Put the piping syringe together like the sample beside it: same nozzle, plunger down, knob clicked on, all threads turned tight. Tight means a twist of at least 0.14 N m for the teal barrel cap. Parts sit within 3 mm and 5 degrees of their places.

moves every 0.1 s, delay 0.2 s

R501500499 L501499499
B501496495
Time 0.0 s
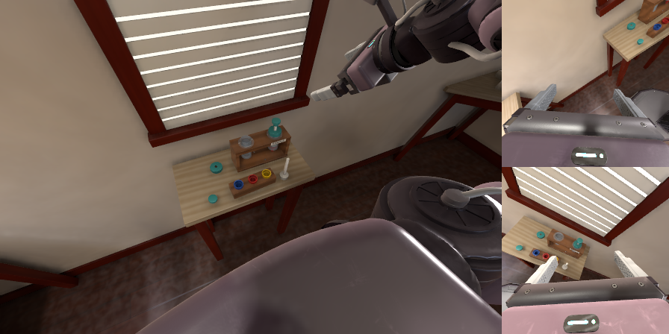C554 R546556355472567569565461565110e620534264 L382583249490572568593531481110e422549136

L500500499 B505486481
R502500501 B509473464
B513461449
B515453440
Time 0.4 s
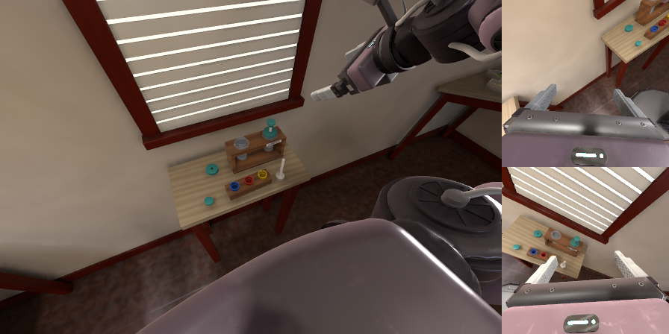C553 R546556355472567569565460565110e622534266 L383584250490572569593531481110e424549139

B515451437
B514454441
B511462450
B508473464
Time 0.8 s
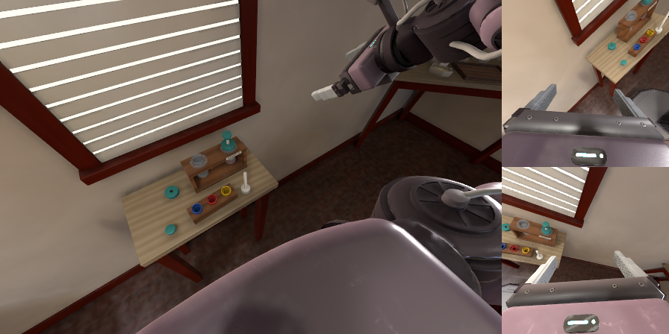C554 R546557354472567568565461565110e620534262 L382583249490573568593531480110e421549134

B504487481
hold
hold
hold
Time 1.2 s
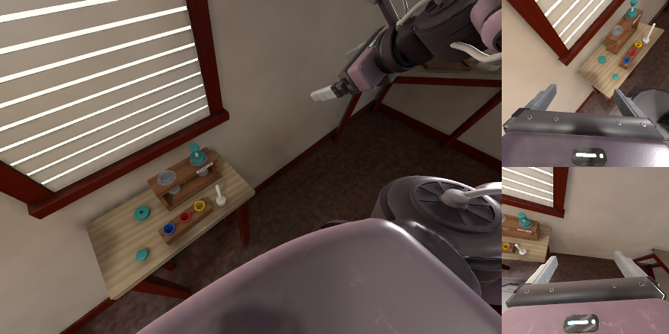C554 R545556354472567569565461565110e620534263 L381583248490572568593531481110e422549136

hold
hold
hold
L502499500
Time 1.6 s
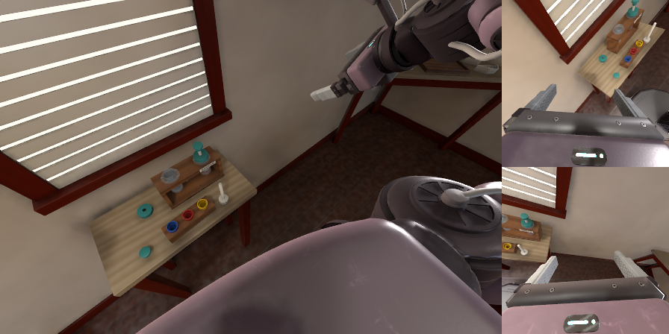C553 R546556355472567569565461565110e621534264 L382583249490572568593531481110e422549137

hold
hold
R498501498499499501460 L501502500499500499460
R489512495494493508460 L510511510495501494460
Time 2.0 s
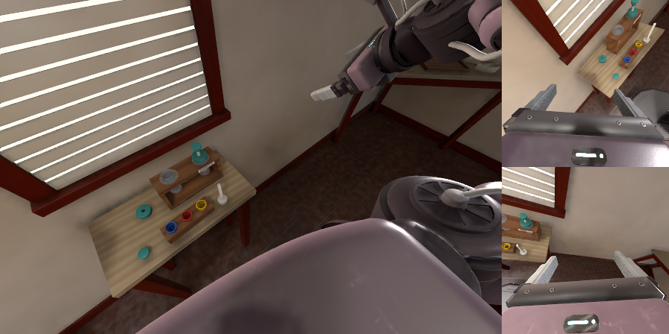C554 R546556355472567569565461565110e620534264 L382583249490572568593531481110e422549136

R477524492487486517460 L519521521490503489460
R466534491482481525500 L526531532485503485500
R458541491478478530500 L530537539482502482500
R453543492478479532460 L534538541484500486460
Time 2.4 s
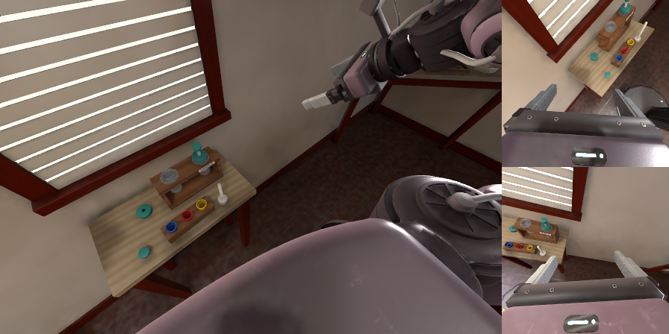C553 R536566352445568549557488581096e621541264 L389592258504582558596514475094e405546147

R451543493479484532460 L537537541488498491500
R451542491480491526471 L541535539493497496500
R452541490482498517500 L542533537497497500500
R451543490482503500500 L542533535500497502500e482517555
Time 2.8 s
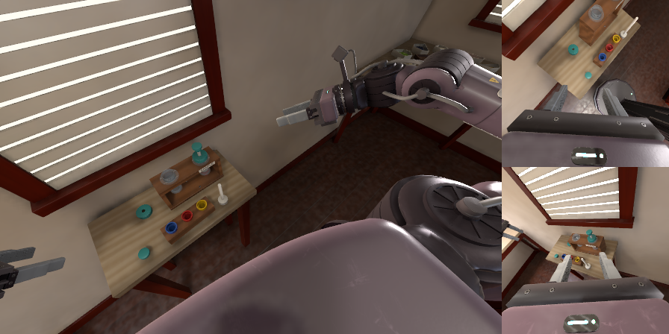C554 R515585348411545512531536588038e622547274 L405609275516590541597493476054e384551173

R450544490481504484500 L542534535501496503500
R455541487486504474500 L538531532500496503500
R464537484493504469500 L534528528499496502500
R471532481499504468500 L532524525499496501500
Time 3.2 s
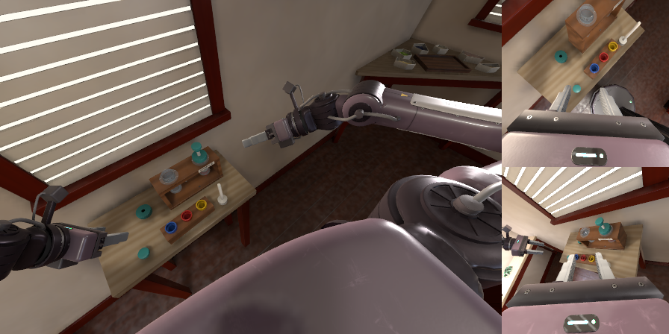C554 R492606343424565503546550574038e613550301 L424625292510591541598497483054e378560199

R477528479505505471500e442503563 L531522522499497501500
R482526479510505474500e432497555 L530521521499497502500
R484528482513505477500e427499549 L529525522500497502500
R484537492513504482500e428507536 L525536525
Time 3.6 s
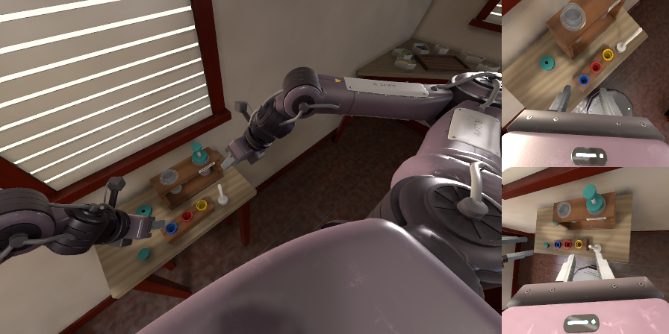C554 R484618335454588512565524572038e589552327 L436634302506592539599498487054e381568221

R484544499510503488500e441515522 L518544526501499501500
R486542505e465517509 L510543521
R491533506502500499500 L504532515
R497517503501500500500 L502516506
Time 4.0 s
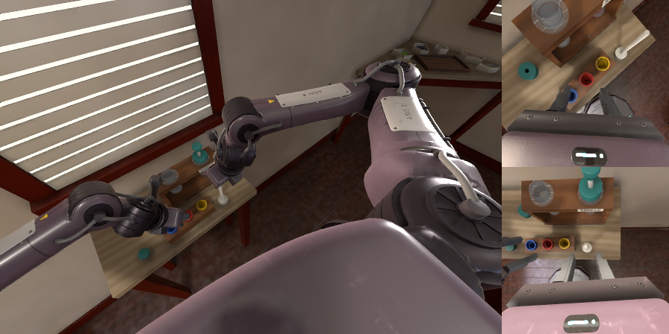C554 R477637335473592527571500571038e566556337 L445654313504592539599500490054e389578233

R500504500
L499499498
hold
hold
